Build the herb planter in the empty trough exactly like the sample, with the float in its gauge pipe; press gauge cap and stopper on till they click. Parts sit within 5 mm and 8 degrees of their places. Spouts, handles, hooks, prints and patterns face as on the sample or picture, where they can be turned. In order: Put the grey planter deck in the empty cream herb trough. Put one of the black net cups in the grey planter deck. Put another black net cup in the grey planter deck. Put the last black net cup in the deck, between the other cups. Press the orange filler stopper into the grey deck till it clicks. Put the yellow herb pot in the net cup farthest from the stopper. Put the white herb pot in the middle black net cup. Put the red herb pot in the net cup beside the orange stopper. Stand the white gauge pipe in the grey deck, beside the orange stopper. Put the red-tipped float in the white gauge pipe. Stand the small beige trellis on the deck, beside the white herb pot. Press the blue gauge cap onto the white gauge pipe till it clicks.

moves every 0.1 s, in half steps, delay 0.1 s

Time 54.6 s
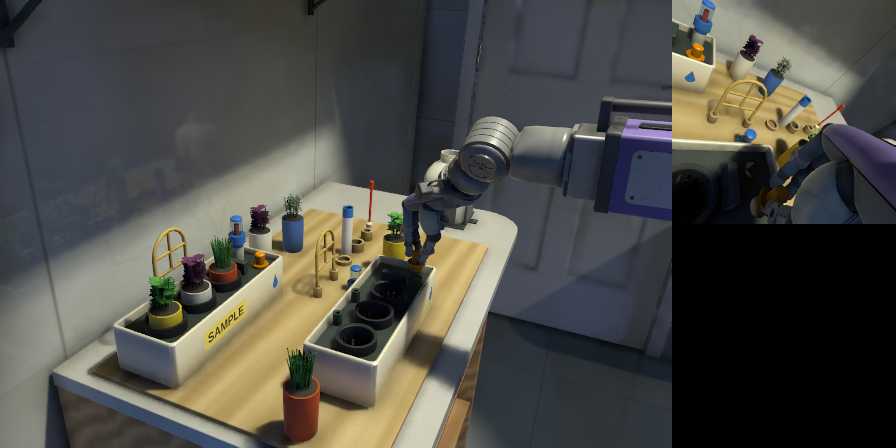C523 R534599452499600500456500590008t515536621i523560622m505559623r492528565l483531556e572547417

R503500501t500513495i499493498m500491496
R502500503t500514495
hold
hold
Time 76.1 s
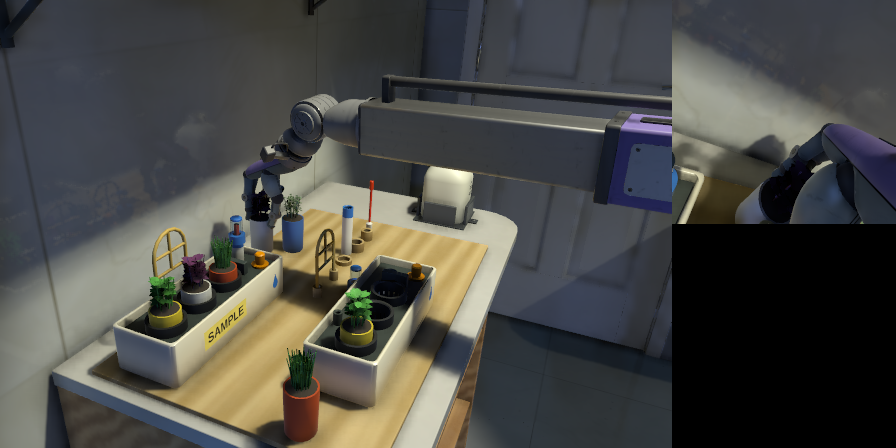C523 R466596488494600494426500567037t515517622i524569623m507569623r492529571l484530562e514543461

R538406454500484500500t502516497i499491498r500499496l500500498
R549422438500482500500r500499496l500501498
R559446423498480501500r500500496
R566466416498480501500l500501499
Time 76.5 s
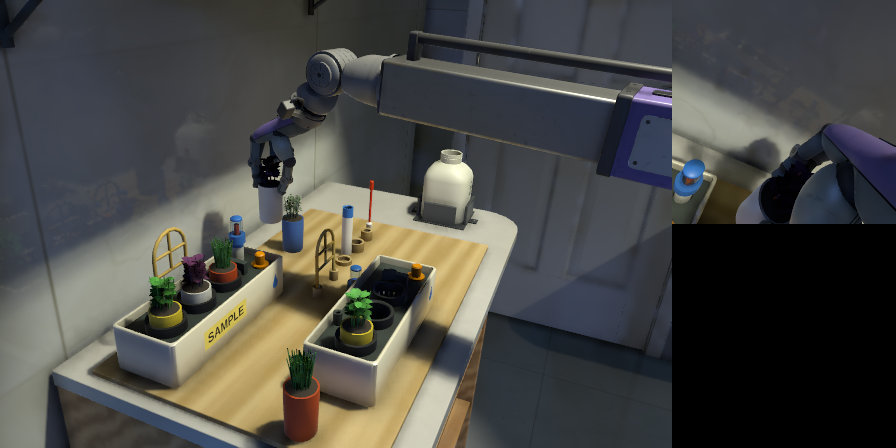C523 R472580480495600494420500560036t515517622i524568623m506569622r492528568l484530559e521532456

R569484409500480500500
R571494408499480498500t501516497r499500497l500500499
R571500408499480498500
R571500408497482499500
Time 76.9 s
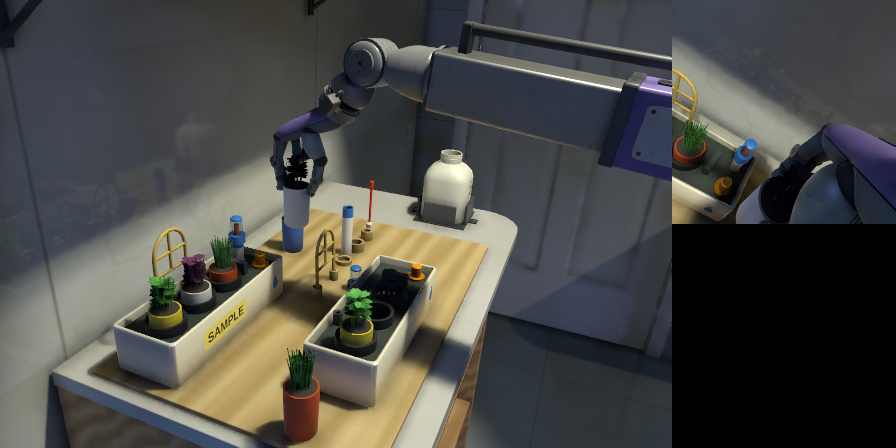C523 R487576460496600493412500547036t515517622i524568623m506569622r492528565l483531557e539528439

R570500407498482501500
R569500409500480500500
R571502408499480498500
R571504408499480498500
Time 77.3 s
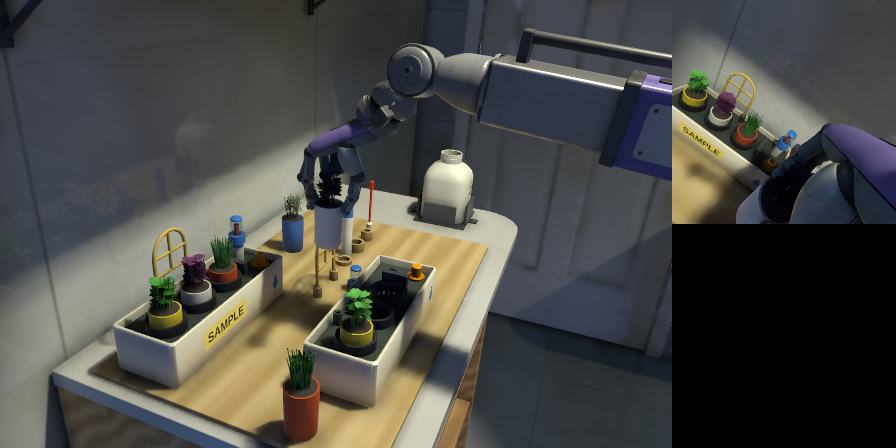C523 R500576442496600493406499535036t515517622i524568623m506569622r492528564l483531556e553529426

R567514413497484499500
R562528416498486501500
R549540438499490498500
R529546464
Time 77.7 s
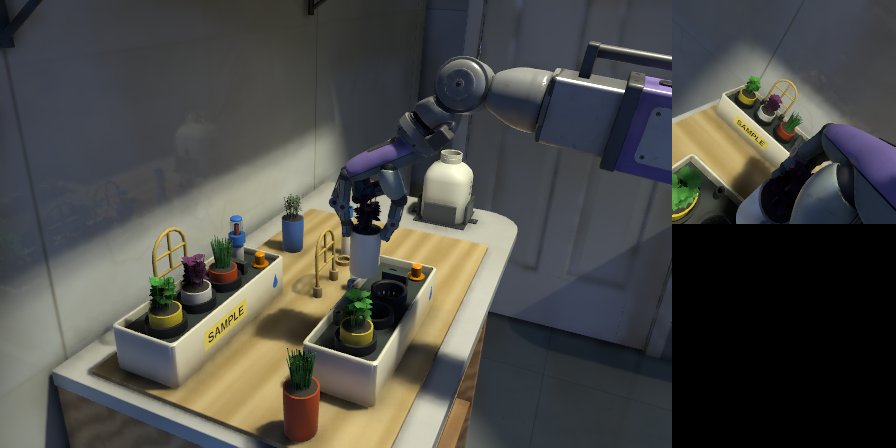C523 R513580425497600492403499525036t515517622i524568623m506569622r492528564l483531556e566534414

R512536486
R505518497498500501500
hold
Rt501511498i499494499m501496499r500501498
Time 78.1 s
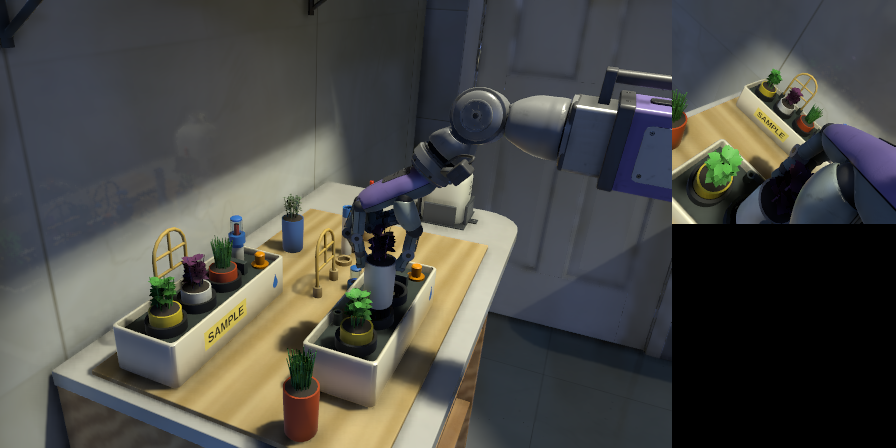C523 R515586421498600492403500524036t515517622i524568623m506569622r492528564l483531556e567538412

hold
Rt501512498
hold
hold
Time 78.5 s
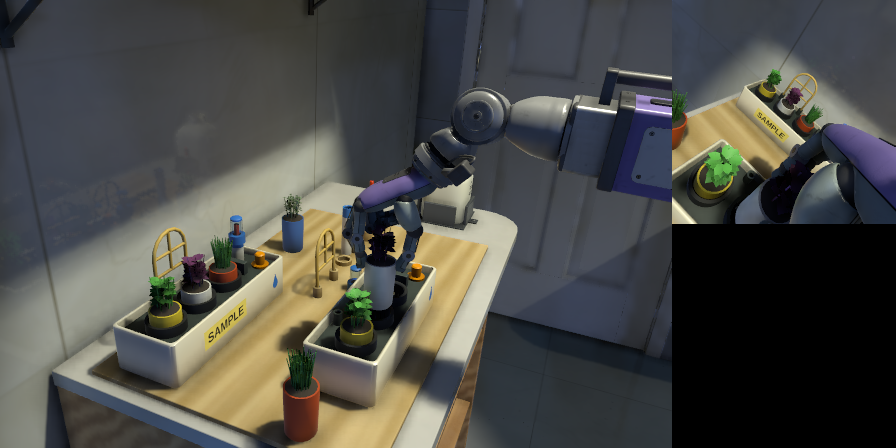C523 R515586421498600492403500524037t515517622i524569623m507569623r492529564l483531556e567538412

R501498502
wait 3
R498506501501500497500
R494516501
R497530502
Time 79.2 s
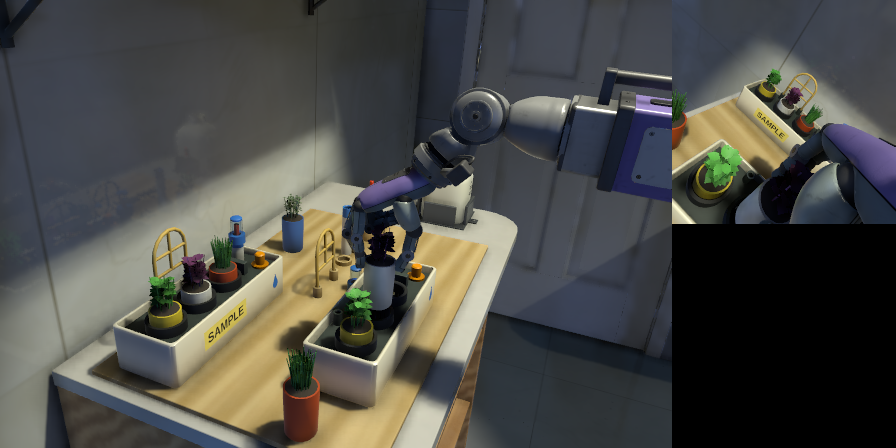C523 R515587422499600492403501524037t515517622i524569623m507569623r492529564l483531556e566539412

R501540502
R503544501500500500500
R503544501
R501538502
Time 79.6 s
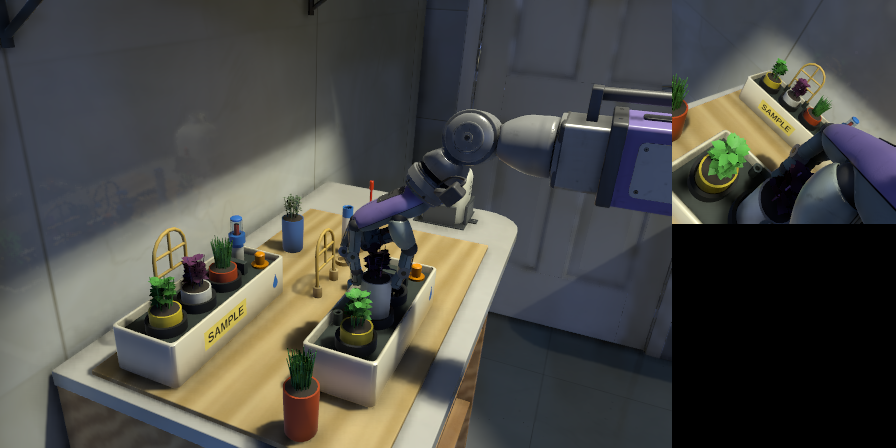C523 R514594422499600492403501524037t515517622i524569623m507569623r492529564l483531556e565544412

R503534501
R503524501m499495499
R503516501m499496499
hold
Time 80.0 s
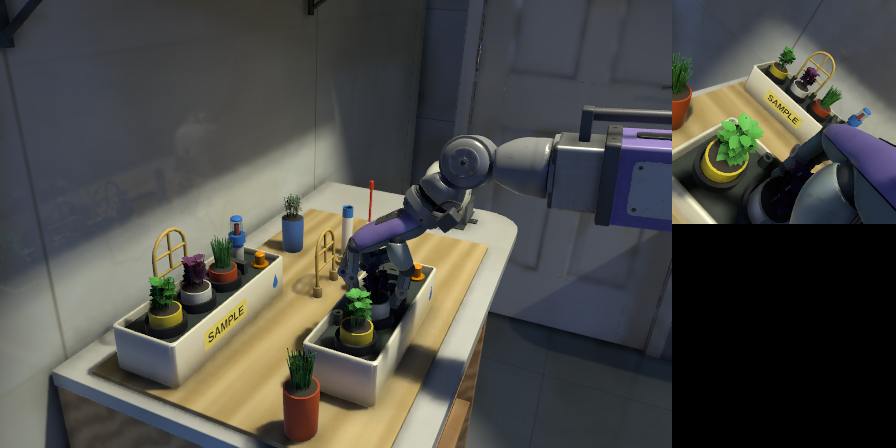C523 R514602422499600492403501524037t515517622i524569623m506569623r492529564l483531556e565550413

hold
hold
Rt501506499i500497499m500498499r500500499
Rt500499500i501500500m501500500r500500501
Ri500501500m500501500r499500500
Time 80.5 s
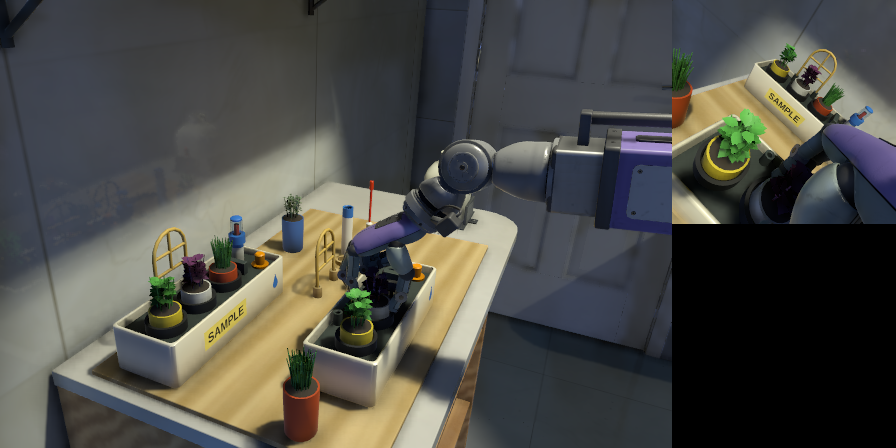C523 R514603422499600492403501524037t515517622i524569623m506570623r492529564l483531556e565550413

R502496499r500500499
Rt500499500i499501500m499501500r500500499
Ri500501500m500501500
R501496502t500496500i500505500m500505500r500500501l500500501
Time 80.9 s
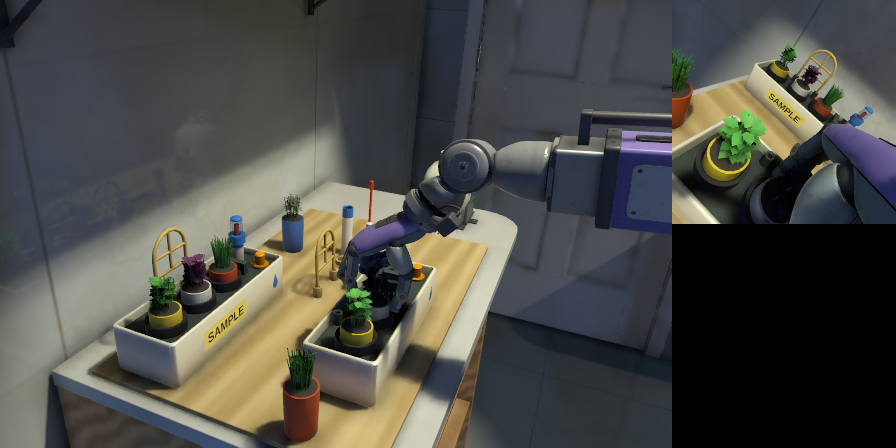C523 R514602422499600492403501524041t515515622i524571623m506571623r492529564l483531556e565550412

R501492502t500494500i500511500m500511500r499501505l500501505
R503476501i500511500m500510500l500499507
R503456501t500498500l500501507
R503428501t500501500r500501507
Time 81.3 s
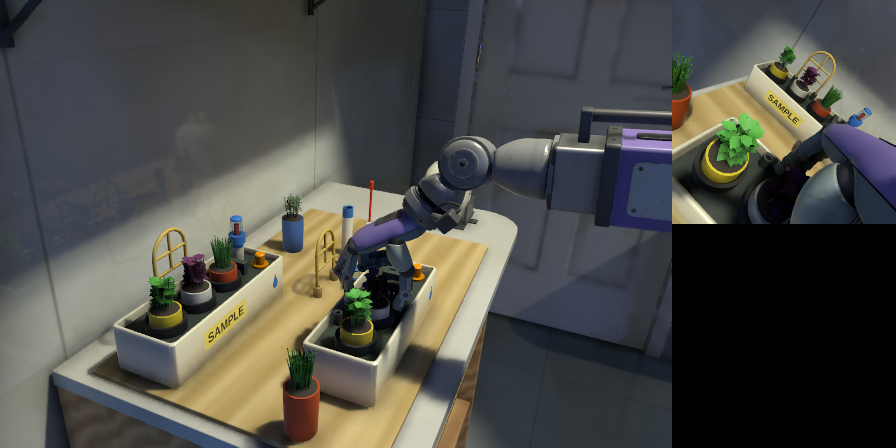C523 R514601422499600492403501524056t515510622i524580623m506580623r492529569l482531560e565549412

R500412496t500503500r500502507l501500505
R485422467500504500500r500501506l500500505
R465450435500508500500r500501503l500501506
R451476411498510501500
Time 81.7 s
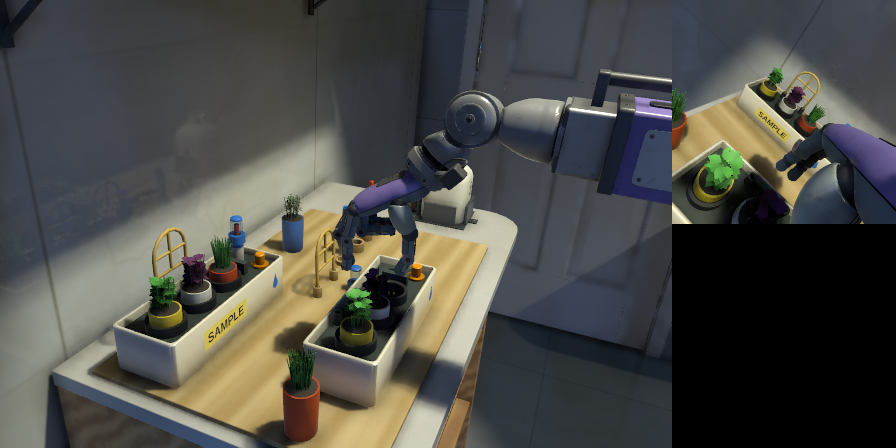C523 R512585418499600492403501525056t515512622i524583623m506582623r492531577l482531567e562535407

R447490401499512503500l500501502
R447498401499514503500l500501501
R447502401499514503500
R447508404498512501500
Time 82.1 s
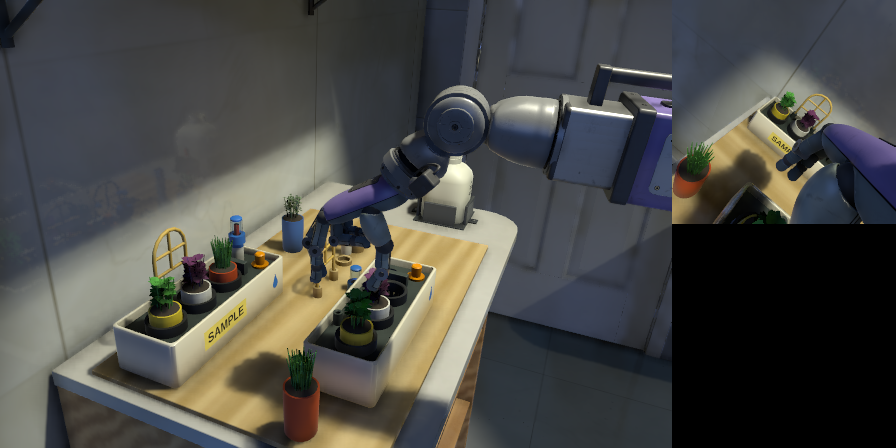C523 R501583399498600492406500534055t515512622i524583623m506582623r492531578l482532570e553535389

R454516411498510501500
R467526438501508502500
R485532467
R496524489
